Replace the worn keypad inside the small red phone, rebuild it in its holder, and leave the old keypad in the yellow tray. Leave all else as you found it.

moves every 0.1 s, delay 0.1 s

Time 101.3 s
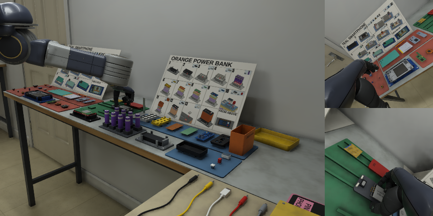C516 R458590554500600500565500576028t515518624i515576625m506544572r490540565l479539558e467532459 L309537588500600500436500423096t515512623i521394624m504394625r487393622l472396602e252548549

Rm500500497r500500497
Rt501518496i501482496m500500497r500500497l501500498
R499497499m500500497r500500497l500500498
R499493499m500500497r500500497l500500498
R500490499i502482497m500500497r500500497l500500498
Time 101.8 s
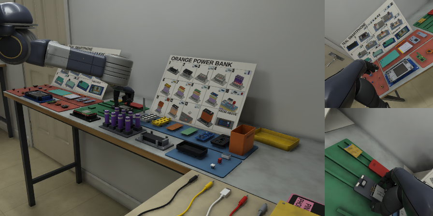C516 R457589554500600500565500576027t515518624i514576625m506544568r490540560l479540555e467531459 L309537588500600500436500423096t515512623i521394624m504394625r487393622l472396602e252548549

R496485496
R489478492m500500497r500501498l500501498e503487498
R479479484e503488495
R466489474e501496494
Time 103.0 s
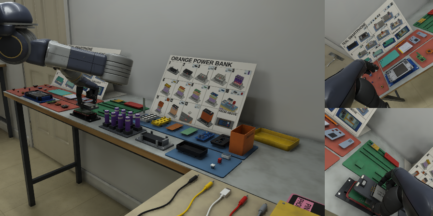C516 R421583530500600500565500576027t515519624i514576625m506545563r490543556l478541551e466533462 L309537588500600500436500423096t515512623i521394624m504394625r487393622l472396602e252548549

R498503498
R500502499
hold
hold
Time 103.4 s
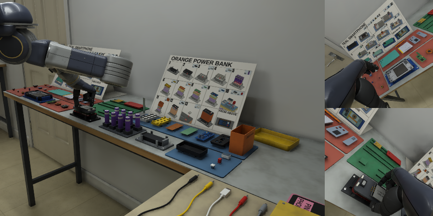C516 R420585529500600500565500576027t515519624i514576625m506545563r490543556l478541551e466533462 L309537588500600500436500423096t515512623i521394624m504394625r487393622l472396602e252548549

hold
hold
R500502498501499500500
R500504498501498499500
R500504498
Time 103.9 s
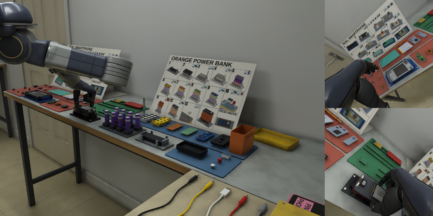C516 R420586529500600501563499577027t515519624i514576625m506545563r490543556l478541551e466534461 L309537588500600500436500423096t515512623i521394624m504394625r487393622l472396602e252548549

R500503499
R500502499
R500502499
hold
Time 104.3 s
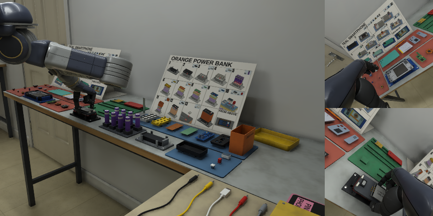C516 R420587529501600501563499577027t515519624i514576625m506545563r490543556l478541551e466534461 L309537588500600500436500423096t515512623i521394624m504394625r487393622l472396602e252548549

R500501499
hold
Rt500517497
hold
hold
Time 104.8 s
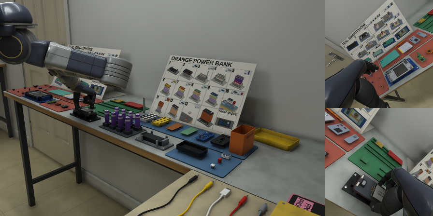C516 R420587529501600501563499577027t515519624i514576625m506545563r490543556l478541551e466534461 L309537588500600500436500423096t515512623i521394624m504394625r487393622l472396602e252548549

Rt500509499i501491499
Rt501500500i500501500
Rt500499500i500502500
Rt500498500i500503500
R500500499501500500500t500497500i500503500
Rt500494500i500505500m500499503r500499502l500499501
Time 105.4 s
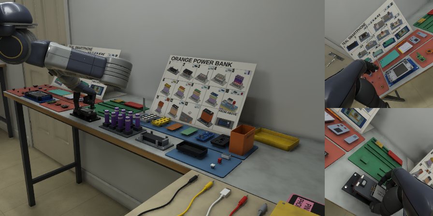C516 R420587529501600501563499577032t515515624i514580625m506545563r490543556l478541551e466534461 L309537588500600500436500423096t515512623i521394624m504394625r487393622l472396602e252548549

Ri500503500m500499507r501497503l501498505
Rt500497500m500499509r500498506l500499504
Ri501500500r500499504l500499503
Rm500500505r500500503l500499504
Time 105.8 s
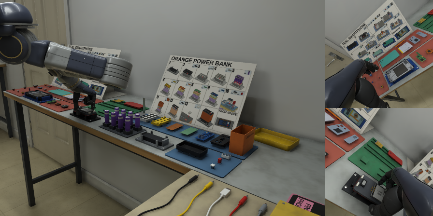C516 R420587529501600501563499577037t515511624i514582625m506543571r490540561l478540555e466534461 L309537588500600500436500423096t515512623i521394624m504394625r487393622l472396602e252548549

R499495499r500500502l501499504
R500486499r500500502l501500504
R504484505r500500502
R511489514499501500500r500500502
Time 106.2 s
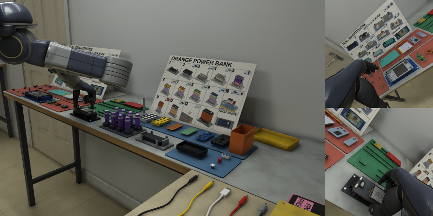C516 R421582531501600501563499577037t515511624i515582625m506543574r490540564l479539559e466533461 L309537588500600500436500423096t515512623i521394624m504394625r487393622l472396602e252548549

R514495519r500500502e501493505
R513498517499501501500r500500502e502492503
R508500511e500496503
R503502504
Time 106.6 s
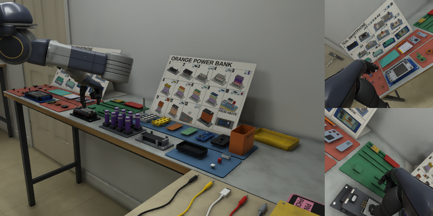C516 R426582537500600499564501577037t515511624i515582625m506543574r490540566l479539560e467530463 L309537588500600500436500423096t515512623i521394624m504394625r487393622l472396602e252548549

R500504500
R500505498
R501505499
R501506498
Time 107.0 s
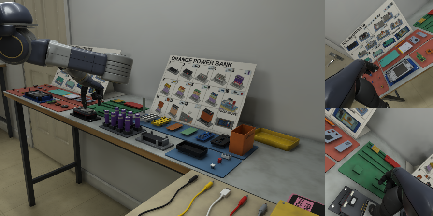C516 R426583537499600500564501577038t515511624i515582625m506543574r490540566l479539560e467531463 L308537588500600500436500423096t515512623i521394624m504394625r487393622l472396602e252548549

R500508498
R500510498
R500511498
hold
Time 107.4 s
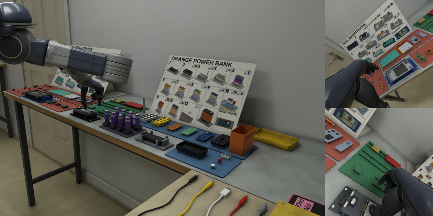C516 R426583537498600499564502577038t514510624i515582625m506543574r490540566l479539560e466532462 L308537588500600500436500423096t515512623i521394624m504394625r487393622l472396602e252548549

hold
R501501498t501501501
R499494500
R491493510t501501501
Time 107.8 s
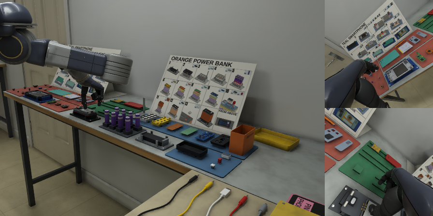C516 R425582538499600499564502577037t515511625i515582625m506543574r490540566l479539560e466532463 L309537588500600500436500423096t515512623i521394624m504394625r487393622l472396602e252548549

R481496520t500501500e493499535
R478498524t500500499
R482499521
R490501511
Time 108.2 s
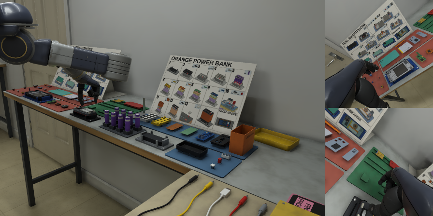C516 R418582547500600499564501577036t515512624i515582625m506543574r490540566l479539560e463532478 L308537588500600500436500423096t515512623i521394624m504394625r487393622l472396602e252548549

R497503503
R500504498501500500500
R500505498
R500505499
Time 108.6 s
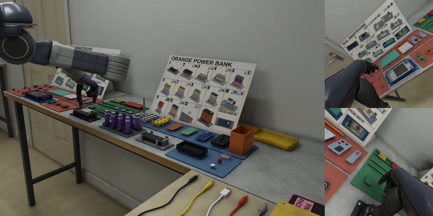C516 R417583548500600500564500577036t515512624i515582625m506543574r490540566l479539560e462533479 L309537588500600500436500423096t515512623i521394624m504394625r487393622l472396602e252548549

R500506499t500500501
R501508499
R501509498t501499501
R501510497
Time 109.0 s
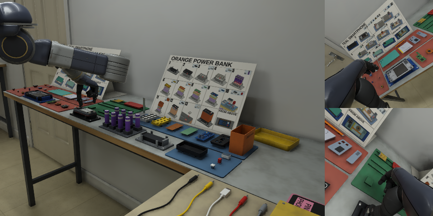C516 R417583549499600500564501577037t514511624i515582625m506543574r490540566l479539560e462534479 L308537588500600500436500423096t515512623i521394624m504394625r487393622l472396602e252548549

hold
Rt501500501
hold
R500508498
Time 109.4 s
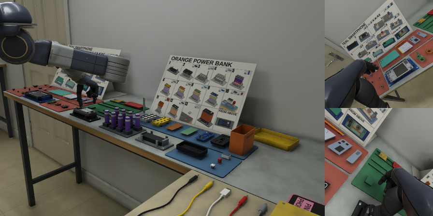C516 R417583549498600499564502577037t514511624i515582625m506543574r490540566l479539560e462534478 L308537588500600500436500423096t515512623i521394624m504394625r487393622l472396602e252548549

R500501498
R500495497t502500501e500494503
R496493493
R492495488
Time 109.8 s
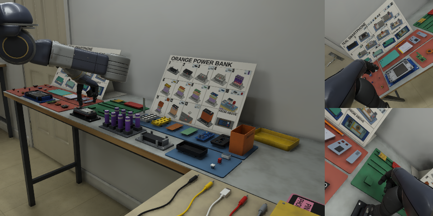C516 R417582548499600500564501577037t516511625i515582625m506543574r490540566l479539560e463532479 L309537588500600500436500423096t515512623i521394624m504394625r487393622l472396602e252548549

R492498488t500500499
R493500490t499500499
R496502494
R499503497t499500500
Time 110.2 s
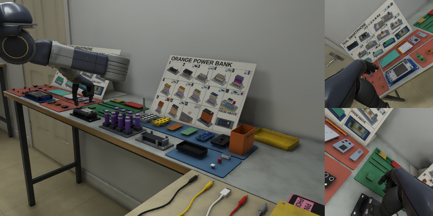C516 R414582544500600500564500577037t515511624i515582625m506543574r490540566l479539560e462534480 L308537588500600500436500423096t515512623i521394624m504394625r487393622l472396602e252548549

R500504499
R501505499
R500505499
R500507498
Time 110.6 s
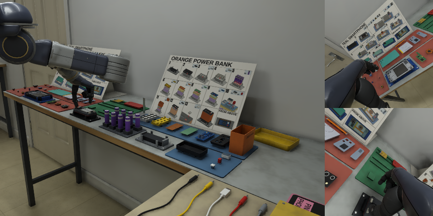C516 R414583544499600500564500577037t514511624i515582625m506543574r490540566l479539560e462534479 L308537588500600500436500423096t515512623i521394624m504394625r487393622l472396602e252548549

R501509498
R501510498t501500500
hold
hold
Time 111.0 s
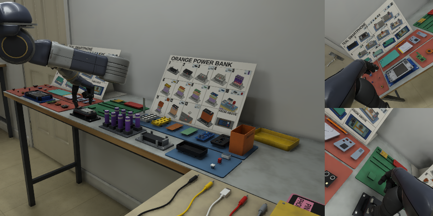C516 R414584544499600500564501577038t514511624i515582625m506543574r490540566l479539560e462535479 L308537588500600500436500423096t515512623i521394624m504394625r487393622l472396602e252548549

hold
R500501498
R502494497t502502501e501495501
R508493492e505492492
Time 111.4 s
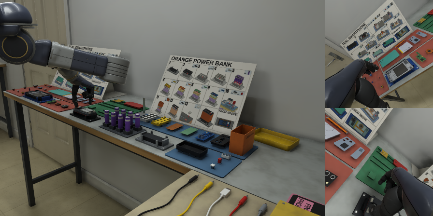C516 R414582544499600499564501577036t516512624i515582625m506543574r490540566l479539560e462534479 L309537588500600500436500423096t515512623i521394624m504394625r487393622l472396602e252548549

R516495486t500500501e509493478
R524498479t499499500e512495463
R530499476e512494453
R531500475e510492449
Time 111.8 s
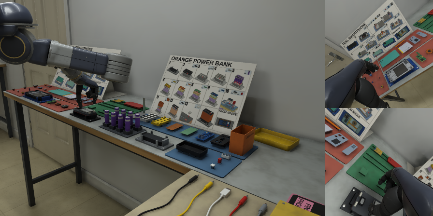C516 R425582535500600500564500577037t515511625i515582625m506543574r490540566l479539560e466531464 L309537588500600500436500423096t515512623i521394624m504394625r487393622l472396602e252548549

R529500476e506491450
R523500481
R516500487
R508501493
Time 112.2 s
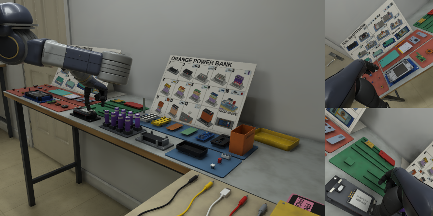C516 R434582527500600500564500577037t515511625i515582625m506543574r490540566l479539560e467528446 L309537588500600500436500423096t515512623i521394624m504394625r487393622l472396602e252548549

R503503497
R500504499
R500505500
R499505499
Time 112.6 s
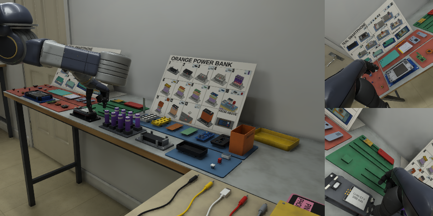C516 R434583527500600500564500577037t515511625i515582625m506543574r490540566l479539560e467529445 L309537588500600500436500423096t515512623i521394624m504394625r487393622l472396602e252548549

R499507499
R500509499
R500510498t501501500
hold
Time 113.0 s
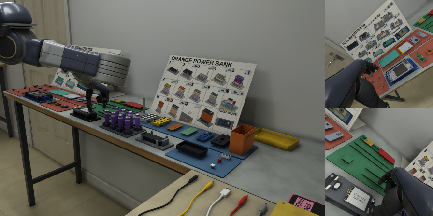C516 R434583527499600500564501577038t514510624i515582625m506543574r490540566l479539560e467529445 L308537588500600500436500423096t515512623i521394624m504394625r487393622l472396602e252548549

hold
Rt502501501
R501509499
R501508499t503501501
